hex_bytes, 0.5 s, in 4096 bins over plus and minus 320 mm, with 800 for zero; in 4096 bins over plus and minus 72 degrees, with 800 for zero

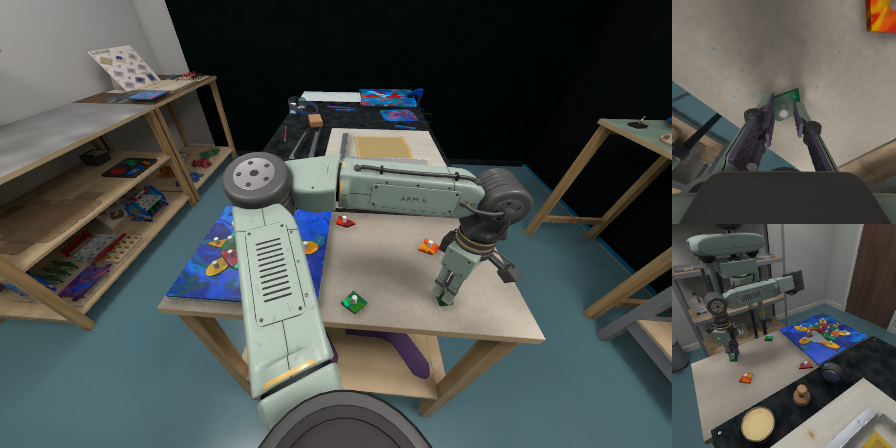R 247 463 304, 0 100 0, 75 0 66, 25. Base. Camera 495, 0 67 74, 100 0 0

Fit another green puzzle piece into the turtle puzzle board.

7FD80180C800800800EF2800800800
